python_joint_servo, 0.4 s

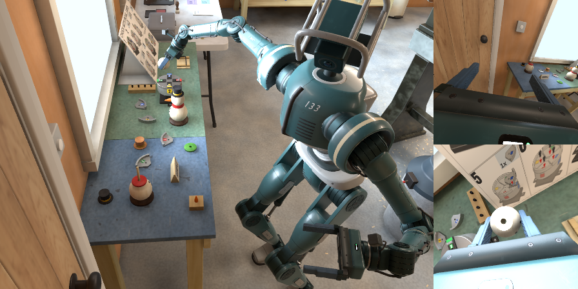R joints 25 94 -63 42 -28 42 -37, 307 -832 96, 53 -22 -82, -57 -81 -15, 55. L joints -34 32 61 127 120 -61 126, 333 393 275, 83 -56 -7, -56 -83 -5, 110. Torso joints 365. Base. Camera 760 745 1057, -32 -66 -67, -91 41 3
right.servo_j([0.428, 1.642, -1.099, 0.741, -0.496, 0.731, -0.638])
right.gripper.move(0.055)
left.servo_j([-0.586, 0.561, 1.068, 2.212, 2.089, -1.073, 2.207])
left.gripper.move(0.110)
torso.move(0.365)
base.move(0.000, 0.000, 0.000)

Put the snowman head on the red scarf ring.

right.servo_j([0.714, 1.485, -0.777, 0.610, -1.011, 1.052, -0.287])
right.gripper.move(0.040)
left.servo_j([-0.586, 0.560, 1.069, 2.212, 2.090, -1.074, 2.206])
